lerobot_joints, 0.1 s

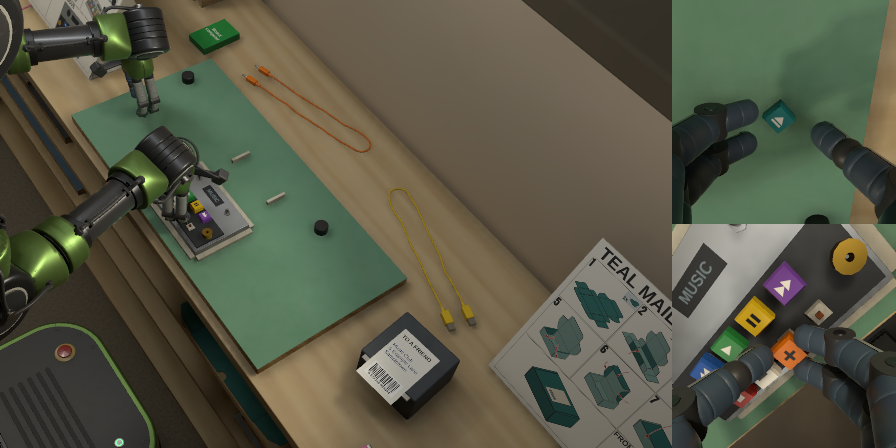R joints -21 -16 101 25 -48 143, 386 -64 66, 2 4 -100, -68 -74 -4, 12, tips 0 -15 145, 12 15 147, -12 13 147. L joints -12 0 84 -40 -90 -82, 456 211 56, 0 0 -100, 11 99 0, 33, tips 0 26 146, 12 -24 147, -12 -24 147. Torso joints 804. Base. Camera -6 -851 1215, 42 42 -80, 80 -60 10
{"right_j1.pos": -20.8, "right_j2.pos": -16.0, "right_j3.pos": 100.8, "right_j4.pos": 24.6, "right_j5.pos": -48.3, "right_j6.pos": 143.3, "right_grip.pos": 10, "right_thumb_x.pos": 0.0, "right_thumb_y.pos": -15.2, "right_thumb_z.pos": 145.3, "right_index_x.pos": 11.5, "right_index_y.pos": 14.7, "right_index_z.pos": 146.8, "right_middle_x.pos": -11.5, "right_middle_y.pos": 13.0, "right_middle_z.pos": 146.7, "left_j1.pos": -12.2, "left_j2.pos": 0.2, "left_j3.pos": 84.0, "left_j4.pos": -39.6, "left_j5.pos": -89.6, "left_j6.pos": -81.7, "left_grip.pos": 26, "left_thumb_x.pos": 0.0, "left_thumb_y.pos": 26.0, "left_thumb_z.pos": 146.1, "left_index_x.pos": 11.5, "left_index_y.pos": -24.3, "left_index_z.pos": 146.7, "left_middle_x.pos": -11.5, "left_middle_y.pos": -24.4, "left_middle_z.pos": 146.9, "t1.pos": 804.2, "forward.pos": 0.0, "left.pos": 0.0, "turn_left.pos": 0.0}

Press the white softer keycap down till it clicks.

{"right_j1.pos": -20.8, "right_j2.pos": -15.8, "right_j3.pos": 99.7, "right_j4.pos": 25.0, "right_j5.pos": -47.8, "right_j6.pos": 142.6, "right_grip.pos": 0, "right_thumb_x.pos": 0.0, "right_thumb_y.pos": -11.2, "right_thumb_z.pos": 144.1, "right_index_x.pos": 11.5, "right_index_y.pos": 12.1, "right_index_z.pos": 146.1, "right_middle_x.pos": -11.5, "right_middle_y.pos": 8.9, "right_middle_z.pos": 145.7, "left_j1.pos": -12.2, "left_j2.pos": 0.2, "left_j3.pos": 84.0, "left_j4.pos": -39.6, "left_j5.pos": -89.6, "left_j6.pos": -81.7, "left_grip.pos": 26, "left_thumb_x.pos": 0.0, "left_thumb_y.pos": 26.0, "left_thumb_z.pos": 146.1, "left_index_x.pos": 11.5, "left_index_y.pos": -24.4, "left_index_z.pos": 146.6, "left_middle_x.pos": -11.5, "left_middle_y.pos": -24.5, "left_middle_z.pos": 146.9, "t1.pos": 804.1, "forward.pos": 0.0, "left.pos": 0.0, "turn_left.pos": 0.0}
